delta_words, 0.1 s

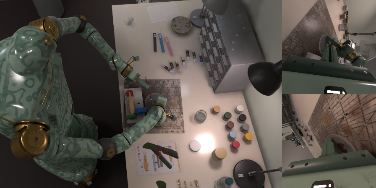R 156 1337 611, 23 67 70, -21 74 -64, 0. L 68 1288 668, 78 46 -43, 18 -82 -54, 4. Base. Camera 1354, 3 90 44, 100 -3 0

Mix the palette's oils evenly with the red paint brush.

R left 1 down 8 tipnear 1 L right 10 down 1 near 14 tipaway 0 close 4 B500500500
